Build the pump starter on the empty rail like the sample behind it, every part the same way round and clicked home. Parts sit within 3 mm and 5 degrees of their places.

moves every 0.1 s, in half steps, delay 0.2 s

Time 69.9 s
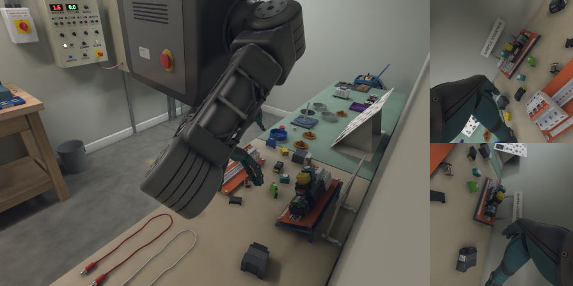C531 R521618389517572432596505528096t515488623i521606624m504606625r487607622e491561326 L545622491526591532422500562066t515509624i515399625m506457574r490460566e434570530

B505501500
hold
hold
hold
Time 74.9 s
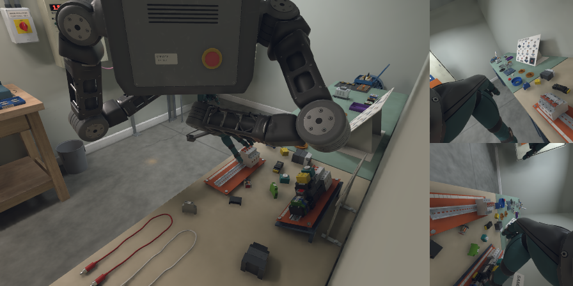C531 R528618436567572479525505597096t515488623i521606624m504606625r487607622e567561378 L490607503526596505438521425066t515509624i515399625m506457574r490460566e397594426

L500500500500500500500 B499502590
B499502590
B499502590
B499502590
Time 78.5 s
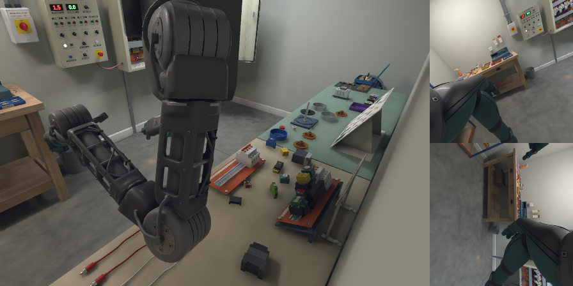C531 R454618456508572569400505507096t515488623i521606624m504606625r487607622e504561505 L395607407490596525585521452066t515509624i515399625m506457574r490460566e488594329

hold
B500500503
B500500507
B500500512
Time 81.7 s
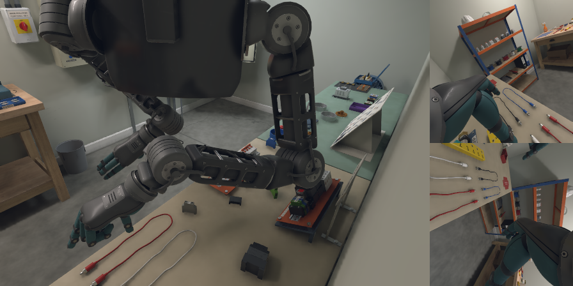C531 R429618406440571536453505412096t515488623i521606624m504606625r487607622e404561470 L450607333473596502579521558066t515509624i515399625m506457574r490460566e560594387

B502498591
B502499591
B501499590
B501498590
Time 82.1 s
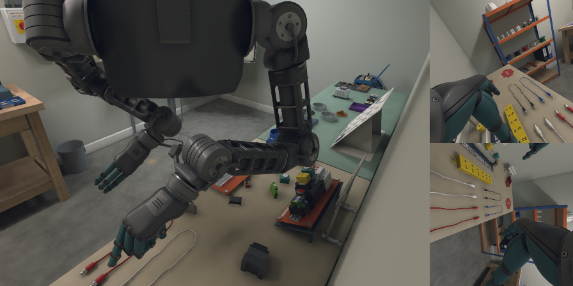C531 R432618393433571519478505403096t515488623i521606624m504606625r487607622e391561447 L472607327474596494561521577066t515509624i515399625m506457574r490460566e563594409

B501498590
B501498590
B501498589
B501498588
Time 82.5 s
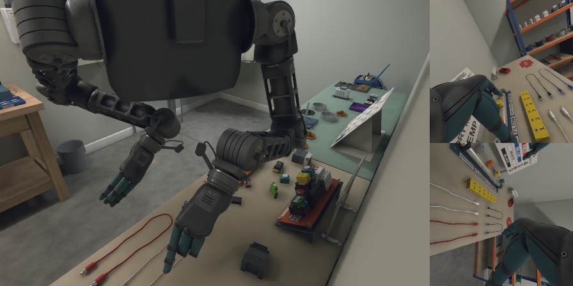C531 R439618380430572498507505400096t515488623i521606624m504606625r487607622e384561423 L496607329477596487535521591066t515509624i515399625m506457574r490460566e560594431

B500498586
B500498585
B501498584
B501498582
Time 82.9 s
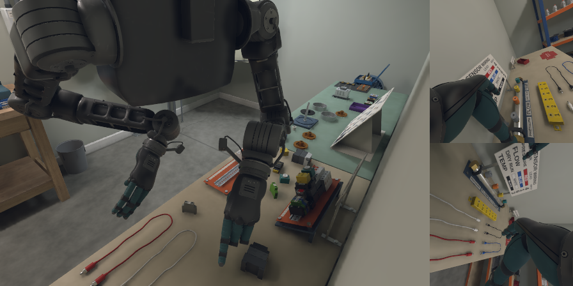C531 R447618372432572483529505404096t515488623i521606624m504606625r487607622e384561398 L514607335480596482514521597066t515509624i515399625m506457574r490460566e552594451

B500499580
B499499578
B500499576
B500498573
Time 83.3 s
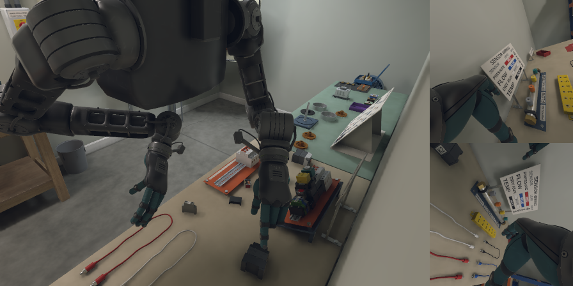C531 R456618365438572467551505414096t515488623i521606624m504606625r487607622e389561377 L530607345485596478491521597066t515509624i515399625m506457574r490460566e540594467

B500499570
B500499568
B500499565
B499499562
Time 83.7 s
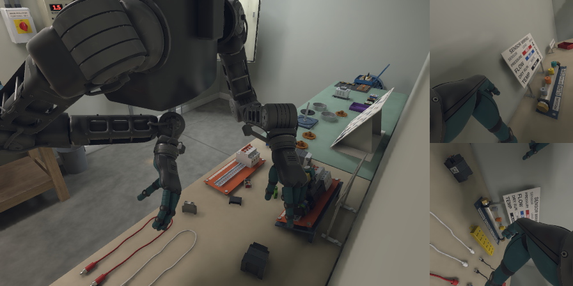C531 R466618362447571455568505427096t515488623i521606624m504606625r487607622e398561359 L542607358490596475470521593066t515509624i515399625m506457574r490460566e527594479

B499500559
B500500556
B500499552
B500499548
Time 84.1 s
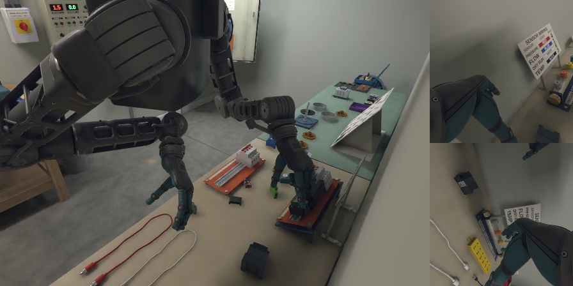C531 R474618361456572446580505440096t515488623i521606624m504606625r487607622e407561346 L550607371495596474454521586066t515509624i515399625m506457574r490460566e514594486

B500500545
B500500541
B500500537
B499500533
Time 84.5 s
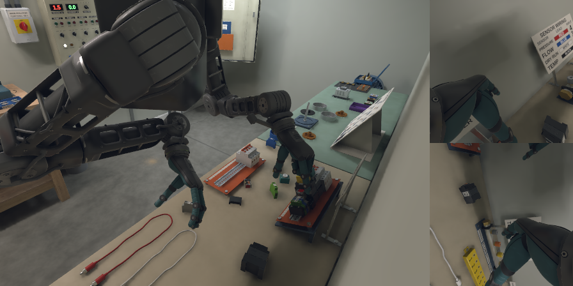C531 R481618361464572440588505452096t515488623i521606624m504606625r487607622e416561337 L555607381498596474442521579066t515509624i515399625m506457574r490460566e503594491

B499500530
B500499526
B501499521
B500500517
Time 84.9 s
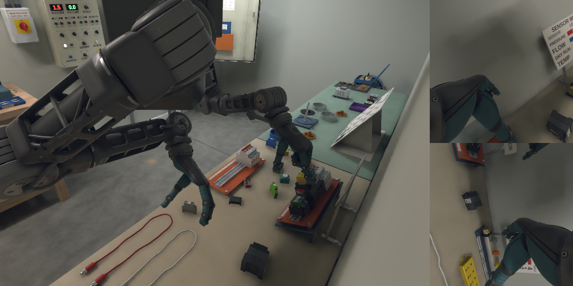C531 R486618362470572437592505462096t515488623i521606624m504606625r487607622e423561332 L557607390501596474434521573066t515509624i515399625m506457574r490460566e495594493

B500501513
B500500509
hold
hold
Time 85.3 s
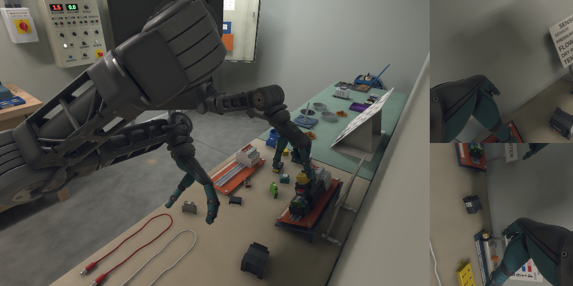C531 R488618362472572436594505465096t515488623i521606624m504606625r487607622e426561330 L558607393502596474432521570066t515509624i515399625m506457574r490460566e492594493

hold
hold
hold
hold
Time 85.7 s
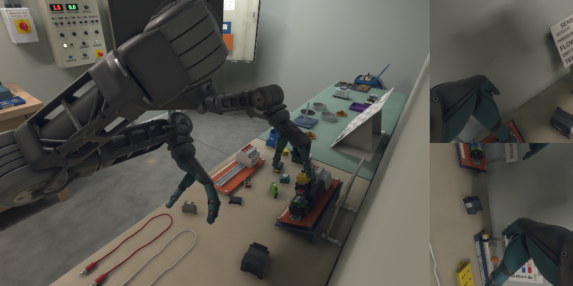C531 R488618362473572436594505465096t515488623i521606624m504606625r487607622e426561330 L558607393502596474432521570066t515509624i515399625m506457574r490460566e492594493

L503502505502494499500t500494500i500504500
L505504512505484497500
L512508524509472498500t500495500i500502500
L520514539513460497500t500495500
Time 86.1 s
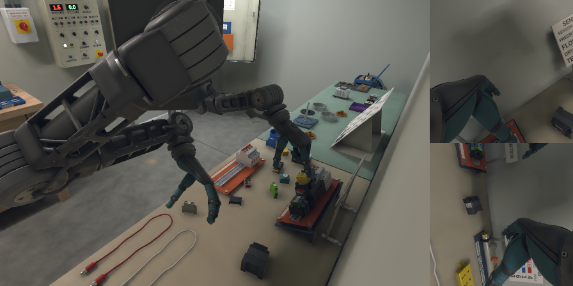C531 R488618362473572436594505465096t515488623i521606624m504606625r487607622e426561330 L559607395505597476427520565057t515504624i515406627m506457574r490460566e490594493

L529522558516452496500i500496498
L536530572518450497500i500496498
L543536583519452497500t500494501i500498500
L549538586517454499500t501478500i501514501m500500498r500500498
